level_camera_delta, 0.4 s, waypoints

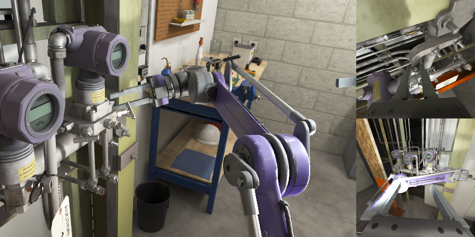R 343 127 478, -97 20 -10, -7 15 99, 80. L -137 282 673, -89 22 -39, 29 95 -12, 22. Camera 1495, 4 42 91, 100 -10 0

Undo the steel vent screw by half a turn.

R500500500 L500500500500500500478
